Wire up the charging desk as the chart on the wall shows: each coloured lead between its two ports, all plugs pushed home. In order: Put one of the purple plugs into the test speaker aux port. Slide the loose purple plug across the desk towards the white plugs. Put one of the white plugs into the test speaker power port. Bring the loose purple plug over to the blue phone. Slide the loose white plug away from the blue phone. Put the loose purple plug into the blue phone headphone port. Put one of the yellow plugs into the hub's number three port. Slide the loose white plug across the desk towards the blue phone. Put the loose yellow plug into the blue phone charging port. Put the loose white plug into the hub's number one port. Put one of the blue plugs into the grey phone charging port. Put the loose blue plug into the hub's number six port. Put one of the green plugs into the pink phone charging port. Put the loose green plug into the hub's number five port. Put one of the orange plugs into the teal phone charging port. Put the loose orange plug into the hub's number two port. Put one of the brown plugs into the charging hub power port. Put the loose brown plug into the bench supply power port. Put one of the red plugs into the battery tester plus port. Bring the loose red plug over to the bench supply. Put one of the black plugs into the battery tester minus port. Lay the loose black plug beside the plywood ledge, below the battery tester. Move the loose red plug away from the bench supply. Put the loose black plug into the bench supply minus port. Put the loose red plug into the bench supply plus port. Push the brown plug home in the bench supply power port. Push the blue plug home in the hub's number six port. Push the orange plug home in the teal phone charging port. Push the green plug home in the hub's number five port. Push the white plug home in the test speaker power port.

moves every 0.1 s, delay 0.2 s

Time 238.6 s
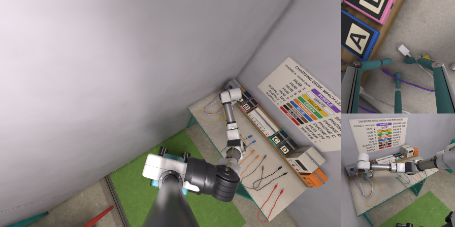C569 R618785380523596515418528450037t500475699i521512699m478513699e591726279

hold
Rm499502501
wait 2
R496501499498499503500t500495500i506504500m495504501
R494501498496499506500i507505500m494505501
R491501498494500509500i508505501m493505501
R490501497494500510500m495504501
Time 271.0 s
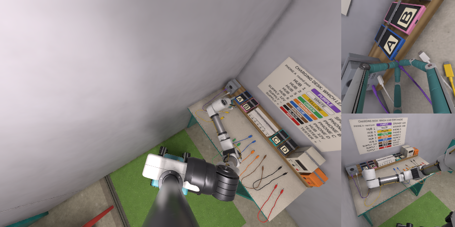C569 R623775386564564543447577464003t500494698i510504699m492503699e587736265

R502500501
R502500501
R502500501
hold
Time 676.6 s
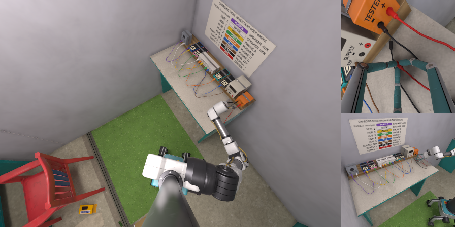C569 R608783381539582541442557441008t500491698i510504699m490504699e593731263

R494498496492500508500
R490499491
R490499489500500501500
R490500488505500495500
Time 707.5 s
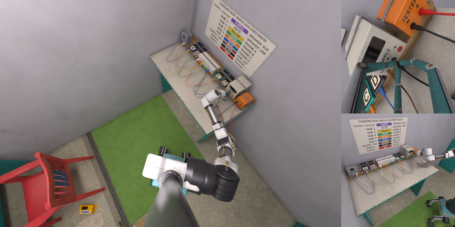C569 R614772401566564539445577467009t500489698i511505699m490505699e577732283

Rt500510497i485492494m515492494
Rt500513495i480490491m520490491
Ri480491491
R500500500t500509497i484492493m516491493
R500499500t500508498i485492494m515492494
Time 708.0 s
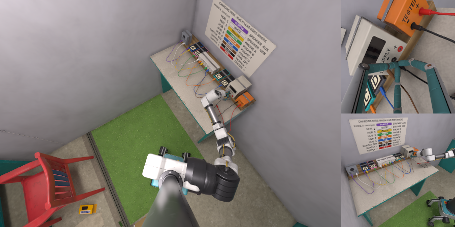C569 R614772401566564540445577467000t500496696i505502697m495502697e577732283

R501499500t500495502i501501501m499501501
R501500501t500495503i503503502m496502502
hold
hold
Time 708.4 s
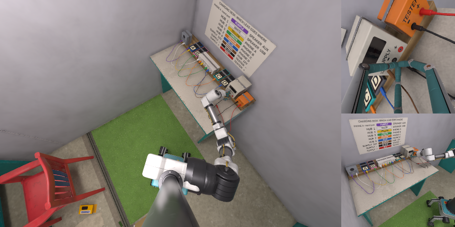C569 R615772402566564540445577467000t500493698i506502698m494503698e577731284

hold
hold
R494502492501497499500
R489504484502493497500t500498500i502501500m498502500
R483507473503488495500t500492500i507504500m493504500
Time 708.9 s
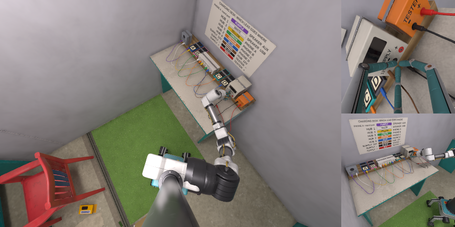C569 R615772402566564540445577467006t500490700i508505699m492504699e577731283

R479507468504486494500
R479507470504486495500
R482506476503489496500
R488504485502493497500
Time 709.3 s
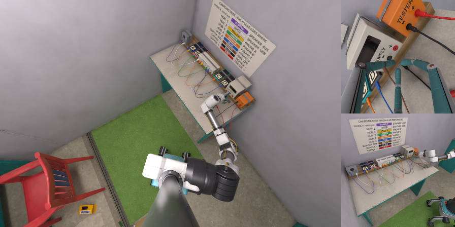C569 R610774394563559550454581463020t500483700i514508699m486508699e583736269

hold
hold
hold
hold
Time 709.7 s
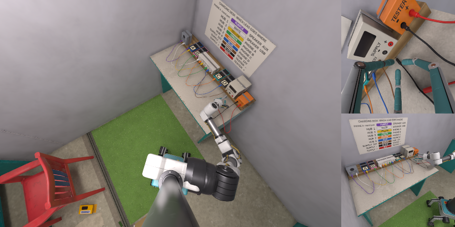C569 R606775390561556556459583462021t500483700i515509699m485508700e585737263

R503504507500501501500
R508508516500502501500
R514513526499502501500
R517518530499502501500
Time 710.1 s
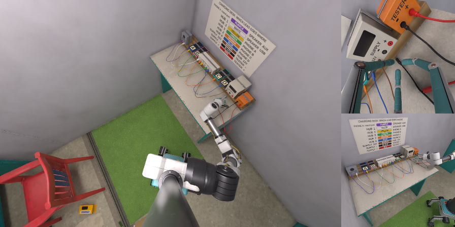C569 R607776393561556556458583462022t500483700i515509699m485508700e584737265

R515521525
R511522516
R506518507
R502512502t500503500i498499500m503499500
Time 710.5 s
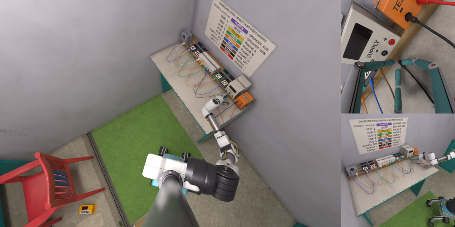C569 R612783401562557554457582462022t500483700i515509699m485508700e581735273

Rt500506500i496497500m505498500
R499505499i496498500
R499505499t500505500i496499500m504499500
Rt500503499i496500499m504499499
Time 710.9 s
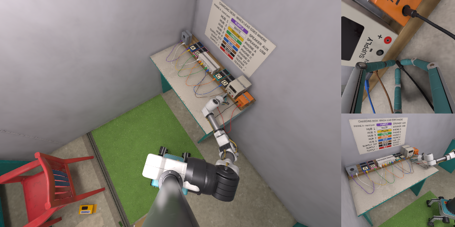C569 R613785402561557554457582462012t500488700i512505699m489505699e581735274

Rt500503499i496500499
R499503500t500503499i495500499m505500499
R499504500
hold
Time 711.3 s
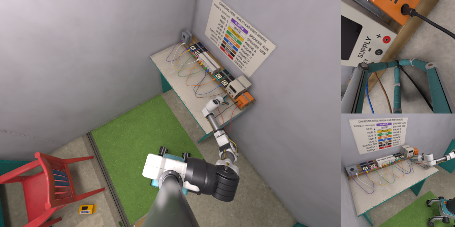C569 R613786402561557554457582462007t500491699i511503699m490503699e581735274

hold
R500504499
Ri495502499
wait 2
R499501499
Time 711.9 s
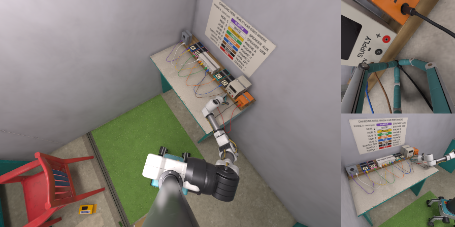C569 R613786402561557555457582462006t500491699i511502699m490502699e581735274

R498498498
R497496497
R496493496
R496490495i496500499
R496487494
R496484493501498499500
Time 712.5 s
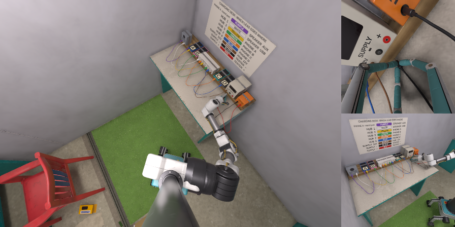C569 R612785401561557554457582462006t500493699i510504699m490504699e581735273

R497482492502496499500
R499479490504492498500
R500478489505489497500
R502475489506487496500
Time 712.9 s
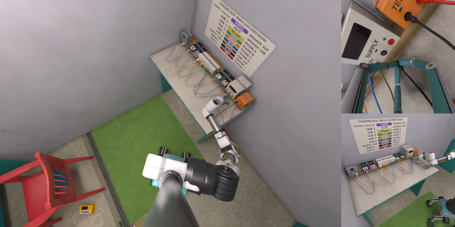C569 R611779399560556557458583462006t500493699i510504699m490504699e585735268

R503473489506486496500
R505471489507485496500
R506471489507484496500
R507470489507484496500
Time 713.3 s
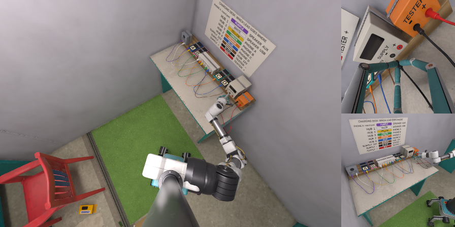C569 R612770396553550568467587462006t500493699i510504699m490504699e595732258

R507471489507484496500
R508470490507484496500
R509471490507484496500
R511471491507484496500
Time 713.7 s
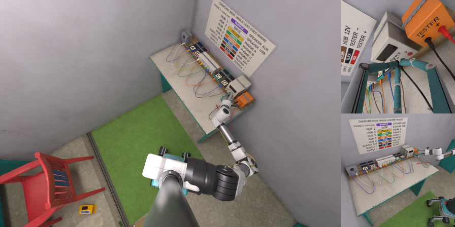C569 R613760394542542581478591464006t500493699i510504699m490504699e605725247

R514474491507484496500
R518478493506485496500
R521483495506486496500
R521489498
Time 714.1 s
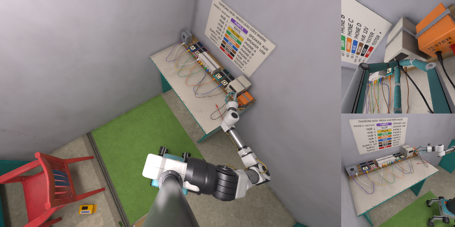C569 R616750392528534590488594468006t500493699i510504699m490504699e614716238

R520493501502495499500
R517496504
R514498506
R511499506
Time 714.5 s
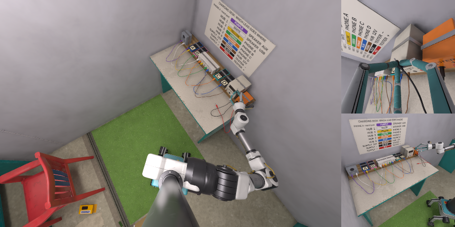C568 R623746392519530594494596471006t500493699i510504699m490504699e616713236

R508500505
hold
R501500502
hold
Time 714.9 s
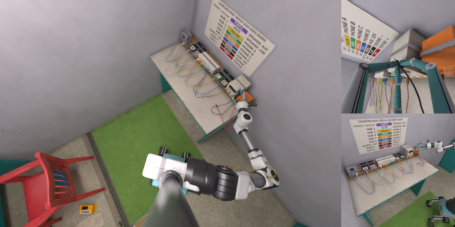C568 R627746394519530594494596471006t500493699i510504699m490504699e616712237

hold
hold
R498503499496497500500
R497504498492495501500
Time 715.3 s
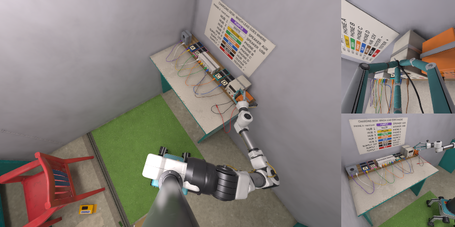C568 R627746394519530594494596471006t500493699i510504699m490504699e616712238

R497502499487495502500
R499500500483497503500
R501498500480499503500
R502498499478500503500
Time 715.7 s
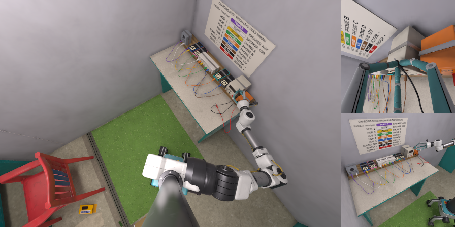C568 R626747394514540590494592460006t500493699i510504699m490504699e623699241

R501498499477500503500
R500498500477500503500
R499498501477500503500
R498498502477500504500
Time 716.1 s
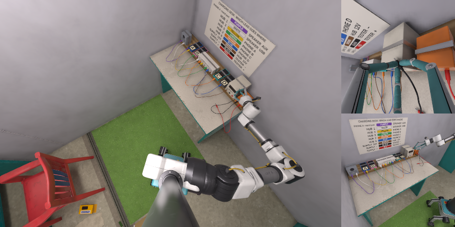C568 R627748394512561578491579440006t500493699i510504699m490504699e629683250

R497498503477500504500
R497498503479500504500i497499499m503500499
R496499502485500503500i499500500m501500500
R497501500491500501500t500499500i500501500m499500500
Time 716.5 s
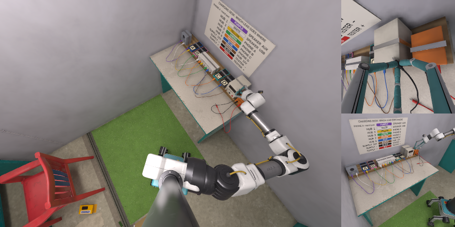C568 R627748394509579561488562422007t500492699i510504699m490504699e629677260

Ri501501500m498501500
Rt500498500i502502500m498502500
hold
hold
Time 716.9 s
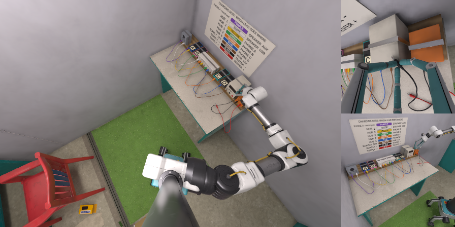C569 R627748393509583555488555418010t500490699i512505699m489505699e628675264

R499502499i499500500
R500502498501500500500
R500504497506501499500i499499500
R499506497512502498500
R498508496517503497500
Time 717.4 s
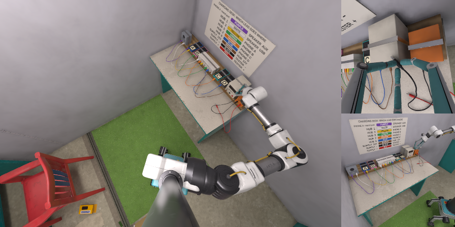C569 R627748393509583555488555418012t500489699i512505699m488505699e628675263

R498508496519503497500t500501500
R497508497520503497500
R496508497520503497500
R495508498520503496500
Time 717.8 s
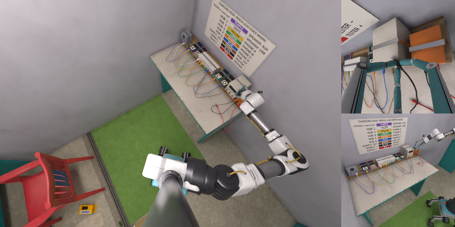C568 R628749393513572568487570429012t500489699i512505699m488506699e629680254

R495508497519502496500t500502500
hold
R496505498507500499500
Rt500503499
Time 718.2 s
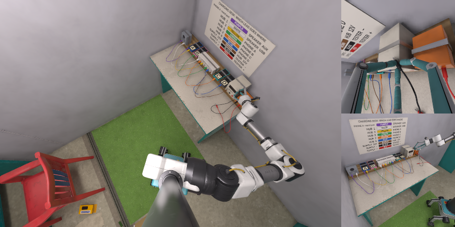C568 R628749394519555581489583446012t500488699i512505699m488506699e628688248

Rt500504499
R498503499501500500500t500504498
Rt500505498
hold
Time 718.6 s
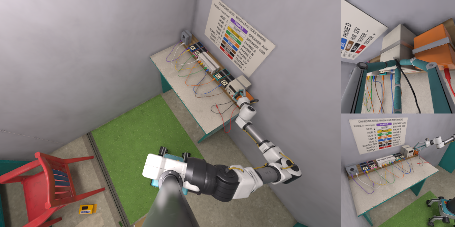C568 R627749394519552583489585449012t500488700i512505699m488506699e627689247

R497502500
Rt500501500i499501500m501501500
R497503499504500499500t500499500i495499500m505499500
R497503498509500498500
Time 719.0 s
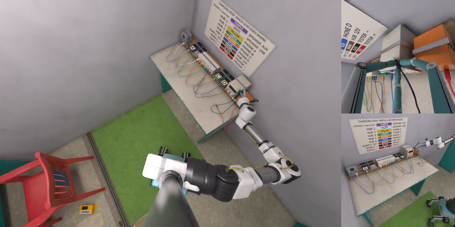C568 R627749394519551584489586450012t500488699i512505699m488506699e627690247

R497504497514499497500t500499500m504498500
R498504497516499497500t500504499i497499498m504498498
R497504496517499496500t500509497i491495496m510494495
R497504497517500496500t500514495i485491493m516490492
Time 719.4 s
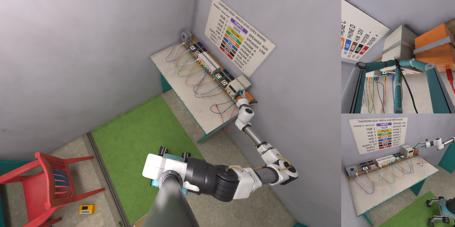C569 R627749393520542588491591459010t500486699i509505700m491506700e624697243

R499505496514500497500i484490493m516490493
R500504496t500511496
R494500493504503499500t500508498i488492495m511493496
R484496489501507499500t500507498i490493496m511495496
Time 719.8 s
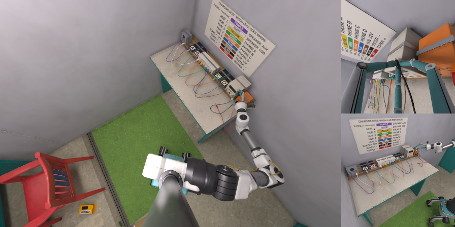C568 R626750393521526594494597475006t500489698i508505699m492504699e616712238

R471496488501513500500m510495496
R463499489500518500500
R460507498500522500500t500508497i489493495
R463513510499524500500t500510497i488492494m512493495
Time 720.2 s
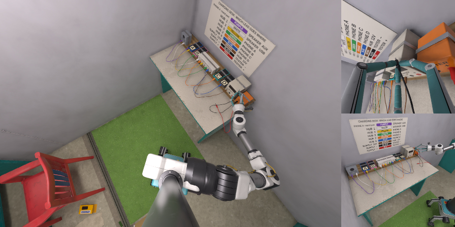C568 R622749390530523593493597478007t500489699i508504699m492504699e615714238

R467517522499525500500t500511496i486491493m514492494
R472520528499525500500t500512496i485490493m515492493
R476524528500525500500t500510496i487491494m513493494
R480529525500525500500t500510497
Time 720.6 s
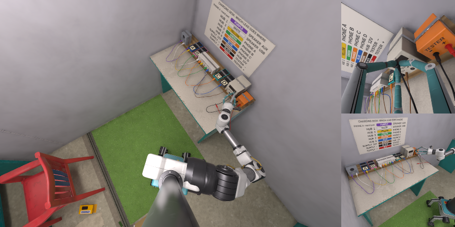C568 R612753392553524581487597480006t500489698i508504699m492504699e599729252

R485534518500525500500t500507498i490493496m509495497
R489537512500524500500
R493537505500519500500
R496534501500512500500m510495496
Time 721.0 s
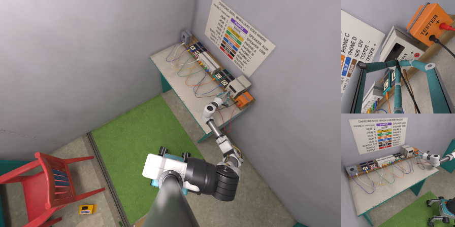C569 R609762399574524563482597485007t500489699i508504699m492504699e578738270

R499525499
R500514499500502500500
hold
hold
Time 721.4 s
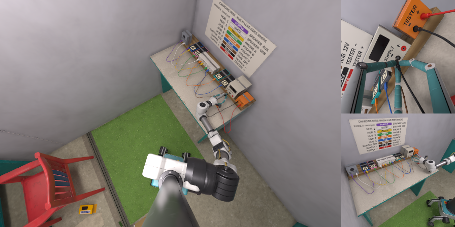C569 R609773398582524552480597487007t500489699i508504699m492504699e571739276

hold
R503500500498495502500
R506500500497491504500
R509500501496489505500
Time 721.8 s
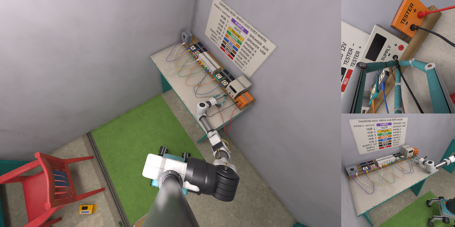C569 R609774398581524553479597487007t500489699i508504699m492504699e572739276

R508500502497491505500
R505500502498494503500
Ri490492495m509495496
hold
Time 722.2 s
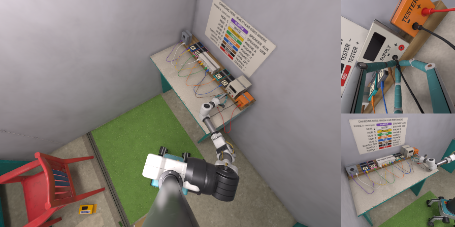C569 R612774400574531560476595481007t500489699i508504699m492504699e578738271

hold
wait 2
R500500500501500499500t500510496i487491494m511493495
R501501501501501498500t500511496m512493495
R501501502i487490494
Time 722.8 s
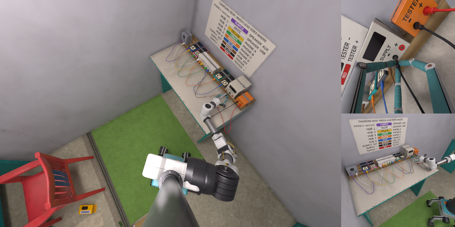C569 R612774400573531560476595480007t500488699i509503699m493504699e578738271

R501501502i486490494
R501500501501500500500
R501500501
R502500501
